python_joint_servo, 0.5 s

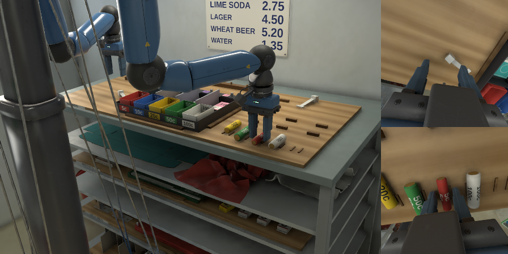R joints 32 -7 101 0 -95 -32, 348 -382 33, 0 0 -100, 0 -100 0, 33. L joints 16 5 102 0 -107 -8, 446 321 109, 0 0 -100, 13 -99 0, 59. Torso joints 828. Base. Camera -600 -883 514, 72 58 -39, 61 -79 -5
right.servo_j([0.554, -0.115, 1.767, -0.002, -1.652, -0.557])
right.gripper.move(0.033)
left.servo_j([0.281, 0.083, 1.787, 0.001, -1.871, -0.146])
left.gripper.move(0.059)
torso.move(0.828)
base.move(0.000, 0.000, 0.000)

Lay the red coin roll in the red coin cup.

right.servo_j([0.555, -0.117, 1.776, -0.002, -1.657, -0.558])
right.gripper.move(0.013)
